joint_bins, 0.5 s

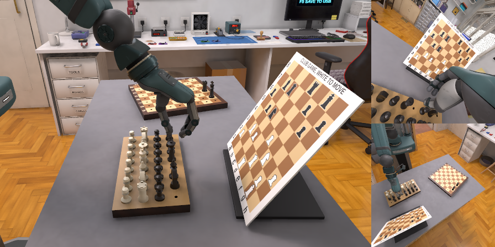R joints 11 28 103 12 0, 648 -100 969, 0 0 -100, 98 -20 0, 15, tips 15 32 124, 24 61 125, 6 62 125. Torso joints 615. Camera 675 -660 1274, -1 89 -46, 100 1 0

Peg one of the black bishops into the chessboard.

139 134 129 122 127 38 128 128 128 128 128 128 128 128 128 128
